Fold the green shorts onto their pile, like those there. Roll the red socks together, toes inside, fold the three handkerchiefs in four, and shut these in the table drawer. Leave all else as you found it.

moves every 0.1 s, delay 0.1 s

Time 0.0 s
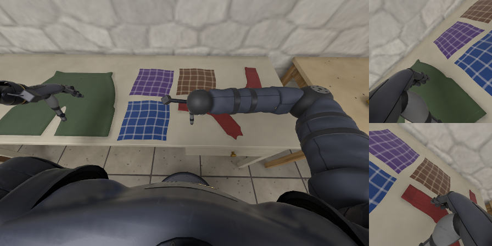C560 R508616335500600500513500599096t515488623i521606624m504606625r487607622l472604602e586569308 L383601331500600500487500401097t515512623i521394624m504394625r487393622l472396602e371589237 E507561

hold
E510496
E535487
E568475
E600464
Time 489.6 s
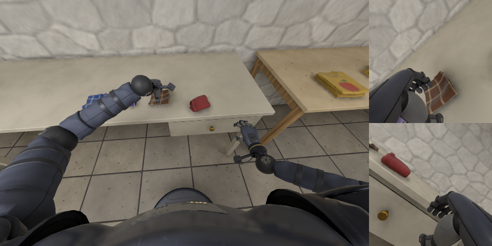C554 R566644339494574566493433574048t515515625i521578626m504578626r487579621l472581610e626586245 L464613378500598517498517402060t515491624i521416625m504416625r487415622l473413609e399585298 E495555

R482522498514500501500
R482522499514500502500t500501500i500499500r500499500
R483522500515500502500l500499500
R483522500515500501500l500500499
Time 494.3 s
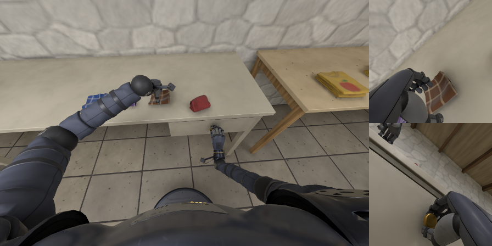C554 R543669359492515599499401515020t516530623i520566624m504563624r487562621l472564609e574626265 L464614378500599517498517401060t515491624i521416625m504416625r487415622l473413609e399585297 E495555

R502499477
R502499475
R502499473
R502499471
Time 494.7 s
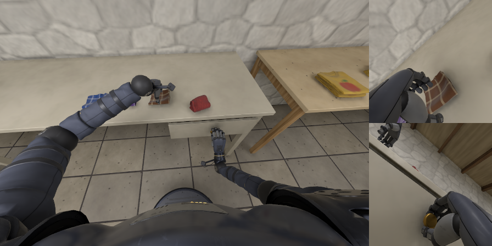C554 R544669353492515599499401515020t516530624i520566625m504563624r487562621l472564609e577626260 L464614378500599517498517401060t515491624i521416625m504416625r487415622l473413609e399585297 E495555

R502499470
R503499468
R503499467
R503499467
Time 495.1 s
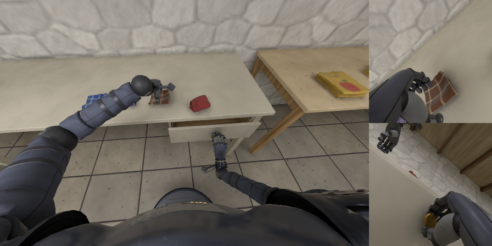C554 R544669344492515599499401515020t516530623i520566625m504563624r487562621l472564609e581626254 L464614378500599517498517401060t515491624i521416625m504416625r487415622l473413609e399585297 E495555

R503499467
R503499467
R503499467
R503499467
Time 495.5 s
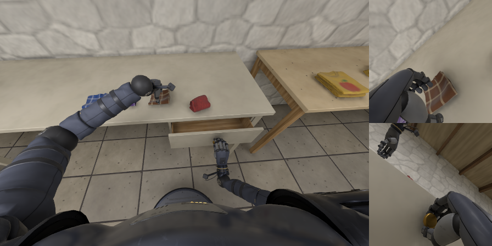C554 R545669335492515599499401515020t516530624i520566625m504563624r487562621l472564609e585625248 L464614378500599517498517402060t515491624i521416625m504416625r487415622l473413609e399585297 E495555

R503499467
R503499468
R503499470
R502499474
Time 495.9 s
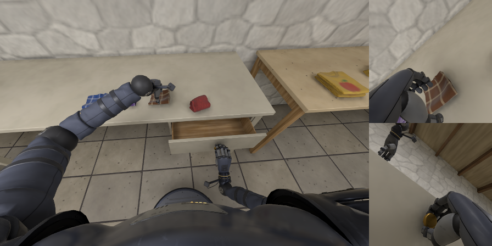C554 R546669325492515599499401515019t516530623i520566625m504563624r487562621l472564609e587624243 L464614378500599517498517402060t515491624i521416625m504416625r487415622l473413609e399585297 E495555

R502499478
R502499483
hold
hold
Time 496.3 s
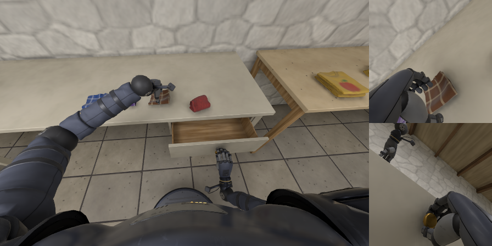C554 R546669321492515599499401515019t516530623i520566625m504563624r487562621l472564609e588624241 L464614378500599517498517402060t515491624i521416625m504416625r487415622l473413609e399585297 E495555

hold
R501499488
R501499485e504498489
R502499483e505498487
R502499483
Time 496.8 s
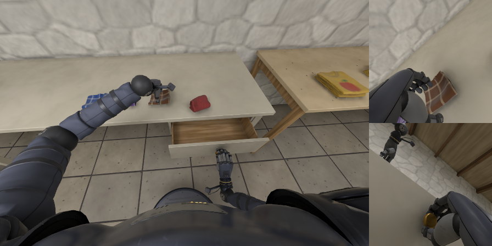C554 R546669320492515599499401515019t516530623i520566625m504563624r487562621l472564609e588624240 L464614378500599517498517401060t515491624i521416625m504416625r487415622l473413609e399585297 E495555

hold
R501499489
hold
hold
R501499486
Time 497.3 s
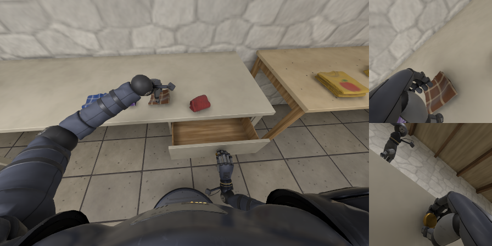C554 R546669318492515599499401515019t516530623i520566625m504563624r487562621l472564609e588624239 L464613378500599517498517402060t515491624i521416625m504416625r487415622l473413609e399585298 E495555

R502499482
R502499478
R502499476
R502499475
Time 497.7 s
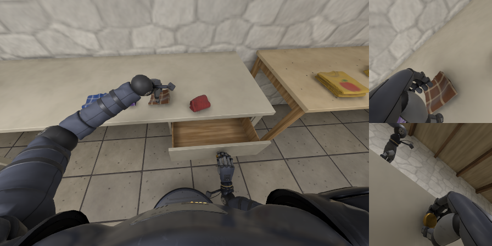C554 R547669314492515599499401515019t516530623i520566625m504563624r487562621l472564609e589623237 L464613378500599517498517402060t515491624i521416625m504416625r487415622l473413609e399585298 E495555

R502499474
R503499473
R503499473
R502499474
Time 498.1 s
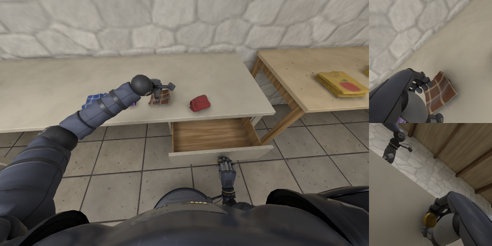C554 R547669307492515599499401515019t516530623i520566625m504563624r487562621l472564609e590622233 L464613378500599517498517402060t515491624i521416625m504416625r487415622l473413609e399585298 E495555

R502499476
R502499478
R502499480
R502499484
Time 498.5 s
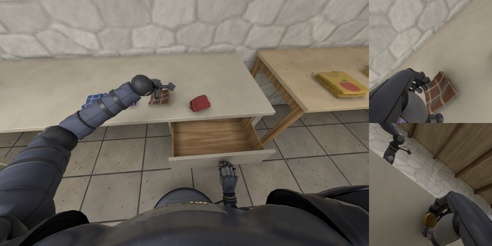C554 R547669302492515599499401515019t516530623i520566625m504563624r487562621l472564609e591621231 L464613378500599517498517402060t515491624i521416625m504416625r487415622l473413609e399585298 E495555

hold
hold
R501499486
R502499482
R502499478
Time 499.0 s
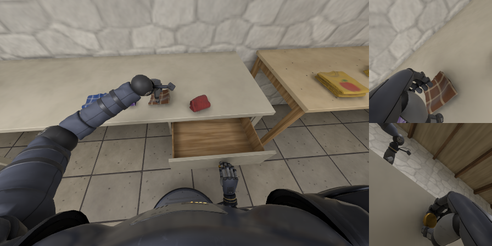C554 R548669300492515599499401515019t516530623i520566625m504563624r487562621l472564609e591621230 L464613378500599517498517402060t515491624i521416625m504416625r487415622l473413609e399585297 E495555

R502498476
R503499475
R502499476
R502499482
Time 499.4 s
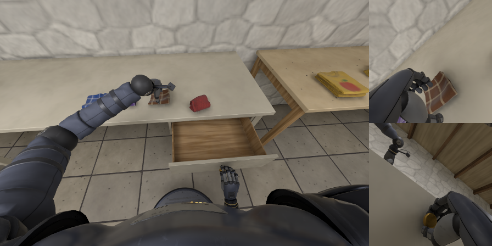C554 R548669295492515599499401515019t516530623i520566625m504563624r487562621l472564609e591620227 L464613378500599517498517402060t515491624i521416625m504416625r487415622l473413609e399585298 E495555

hold
hold
R502499485
R502499480
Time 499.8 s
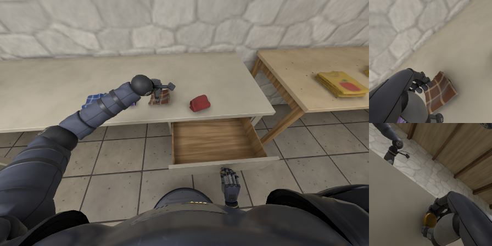C554 R548669293492515599499401515019t516530624i520566625m504563624r487562621l472564609e591620227 L464613378500599517498517402060t515491624i521416625m504416625r487415622l473413609e399585297 E495555

R502499476
R502498475
R502498476
R502499478
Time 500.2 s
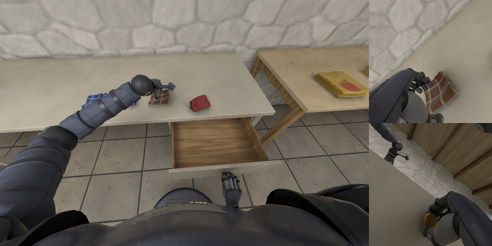C554 R548669287492515599499401515019t516530624i520566625m504563624r487562621l472564609e591619224 L464613378500599517498517402060t515491624i521416625m504416625r487415622l473413609e399585298 E495555

R502499483
hold
hold
hold
R501499494
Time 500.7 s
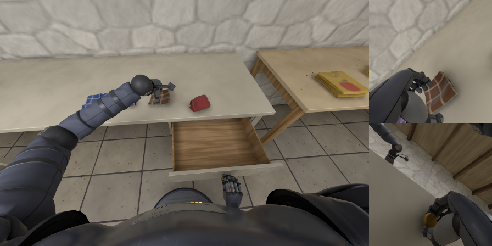C554 R549669285492515599499401515019t516530623i520566625m504563624r487562621l472564609e591619224 L464613378500599517498517402060t515491624i521416625m504416625r487415622l473413609e399585298 E495555

R500499498t501523492i500487497m500497499
R500499498t500508498i500496499m500499500
Rt500499500i500501500m500501500r500501500l500501500
Rt500498500i500502500m500502500r500503500l500503500
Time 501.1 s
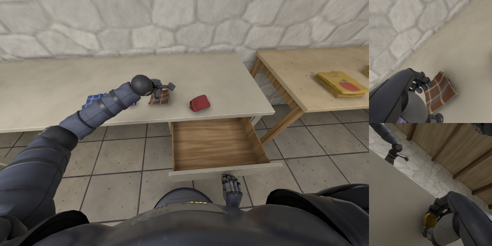C554 R548669286492515599499401515021t516528624i521567625m504563624r487562621l472564609e591619225 L464613378500598517498517402060t515491624i521416625m504416625r487415622l473413609e399585298 E495555

Rt500498500i500504500m500504500r500504500l500504500
Rt500497499i500504500m500505500r500505500l500505500
Rt500488500i500510500m500511501r500511500l500513500
Rt499488500i500507500m500510501r500511500
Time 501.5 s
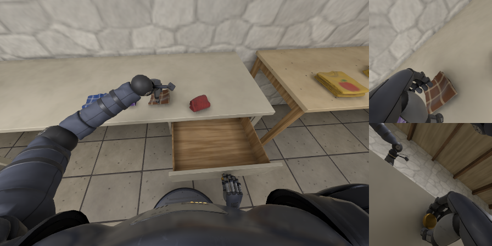C554 R548669286492515599499401515030t516525624i521571625m504568624r487567621l472569609e592619224 L464613378500598517498517402060t515491624i521416625m504416625r487415622l473413609e399585298 E495555

Rt499493500r500508500
Rt499499500
R500500499
R501500493
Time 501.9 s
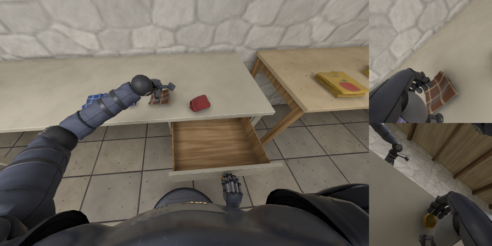C554 R549669286492515598499401515046t515516624i521577625m504576625r487577621l472579609e592619224 L464613378500598517498517402060t515491624i521416625m504416625r487415622l473413609e399585298 E495555

R501499487m500501501
R502498484
R502498485
R501499490
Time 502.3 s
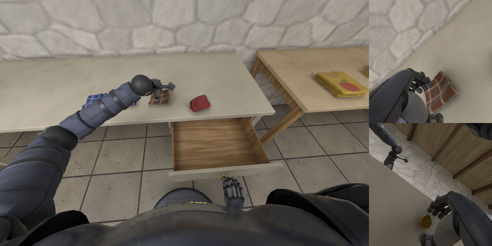C554 R549669280492516598499401515046t515516624i521577625m504578626r487577621l472579609e592618222 L464613378500598517498517402060t515491624i521416625m504416625r487415622l473413609e399585298 E495555

hold
hold
hold
R499482494497500500500 L487500499499500500500
R499463488495500500500e530473485 L475500499498499500500l500501500
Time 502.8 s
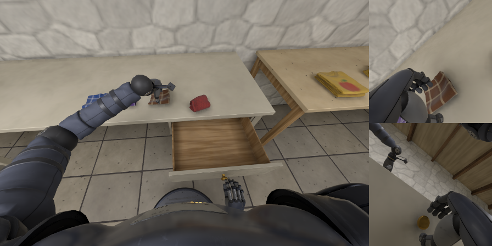C554 R549668279492516598499401516046t515516624i521577625m504577626r487577621l472579609e595616220 L464613378500598517498517402060t515491624i521416625m504416625r487415622l473413609e398585297 E495555

R498455489494500499500e534468486 L469500499498499500500
R497454496494500499500e532469492 L469500499498499500500
R498454504493500499500 L470500500498499500500
R498454511492500499500 L471500500498499500500
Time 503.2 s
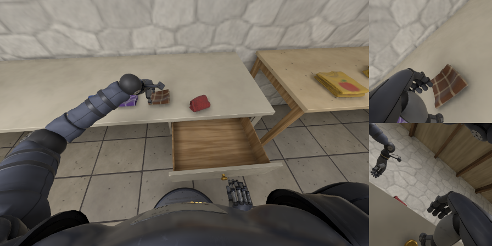C554 R548649275493526596498403526046t515516624i521577625m504577626r487577621l472579609e609602216 L451613378500599514500514401061t515491624i521416625m504416625r487415622l473414609e390583293 E495555

R495457517491499499500 L470500500497499500500
R492461522490499500500r500501500l501501500 L469500500497499500500t500499500i500501500m500501500
R489468529491499500500 L469500499498499500500
R487474535492498499500t500499501 L470500499498499500500
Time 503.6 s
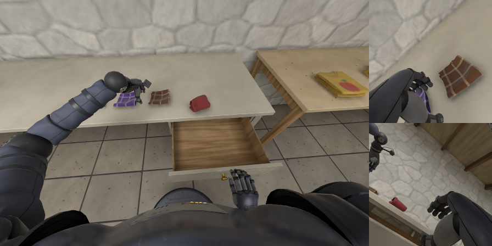C554 R546632283492541591497409541046t515516624i521577625m504577626r487578621l472580609e618593220 L438613378500599510501510401060t515490624i521416625m504416625r487415622l473414609e384581288 E495555

R485479539493498499500 L470500500498499500500
R483484540494498499500i500501500 L470500500498499500500e488491490
R481487540494498500500 L470500499497499500500
R480488540493499500500m500501500r500501500l500501500 L470500499498499500500r500501500
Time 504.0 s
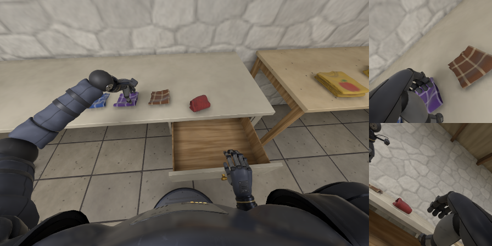C554 R539624300490550586494414550047t515515625i521578625m504577626r487578621l473580609e618596225 L424613378500600507503507400059t515490624i521416625m504416625r487415622l473414609e379578283 E495555

R479489540492499499500 L470501499498499500500
R478490539492499499500t500499500i500501501 L470501499498498500500
R476491538490499499500e475533523 L470500499498499500500
R473492538488499498500i500501500m500501499r500501500l500501500e470535531 L470501499498499500500
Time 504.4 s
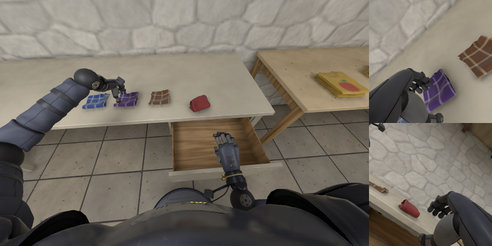C554 R530620317490561579492421560049t515515625i521579626m504578626r487579621l473581609e609608232 L411614377500600504505504400059t515490624i521416625m504416625r487416622l473414609e375576279 E495555

R470493536488499498500e464535538 L470501500498499500500
R469493535488499498500t500499500i500501500m500502500r500501500l500501500e460532545 L470502499
R467494534487499498500e456527549 L470503499498499500500
R466494533488499498500i500501500r500501500l500501500e454519550 L470504499
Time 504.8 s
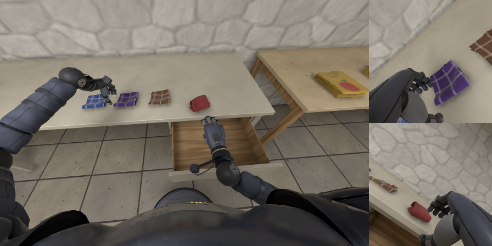C554 R517617332491574566489433573051t515514625i521580626m503580625r487580621l473582609e592621251 L398614377500600502506502400059t515490624i521416625m504416625r487416622l473414609e372574276 E495555

R466495532488499498500e453513549 L471505499499500500500
R466495531488499498500t500499500i500501500r500502500l500501500e453507548 L471506498498500500500
R466495531488499499500e453501546 L471506499498499500500
R466496531488499499500t500498500i500501500m501501500l500501500e456495544 L471506499
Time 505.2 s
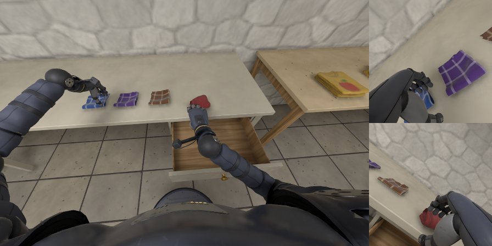C554 R502615346492585551486448584052t515513625i521581626m503580625r487581621l473583609e572625272 L385617376500600499506499400059t515490624i521416625m504416625r487416622l473414609e371573274 E495555

R466498531488500498500e464484551 L471507499499499500500
R466499531487501498500i500501500m500502500l500501500e472474556 L471507499
R467501532487502498500m500501500e467474546 L471507499498500500500
R467503532487502499500i500501500m500501500r501501500l500501500e459477533 L471508499498499500500
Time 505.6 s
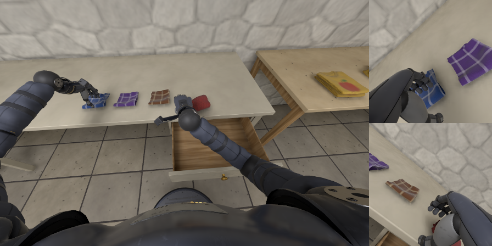C554 R487615359495594534485466593055t515512625i521582626m504582625r487582621l472584609e557616294 L373620376500600497507497400059t515490624i521416625m504416625r487416622l473414609e370572274 E495555

R466505531486502499500 L472508499499499500500
R465507530486503499500t500499500i500501500m500501500r500501500e460472527 L474507498499500500500
R465509530487503498500e468463531 L484504499499500500500
R466510530488502498500t500499500i500501500m500501500r500501500l500501500e472455532
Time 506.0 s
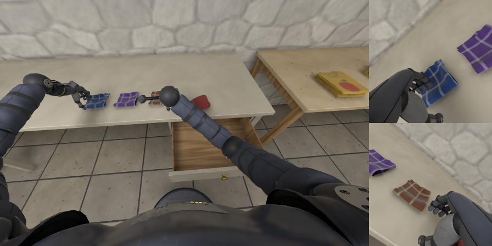C554 R472618372498599513488487598056t515511625i521582626m504583625r488583621l472585609e540603307 L361623375501600495508495400059t515490624i521416625m504416625r487416622l473414609e371573275 E495555

R469511528488502499500e471453527
R471511526489503499500e467453519
R480508518493502500500e474467510 L500500499
R492503508e490487503
